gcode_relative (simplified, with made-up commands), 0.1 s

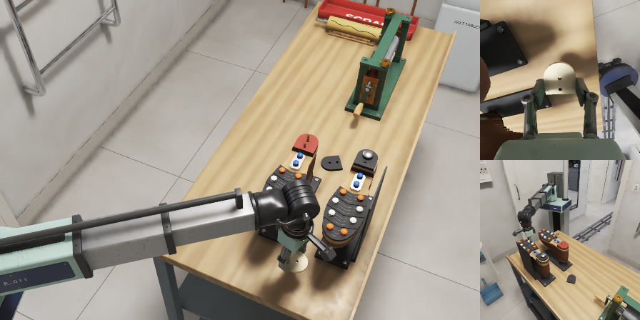R 763 272 84, -1 1 -100, -56 -83 -1, 54. Base. Camera 740 -410 1210, -10 65 -75, 99 13 -1

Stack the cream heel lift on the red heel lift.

G91 G1 X1.0 Y1.4 Z13.8 A0.0 B-0.1 C-6.5 S44.6
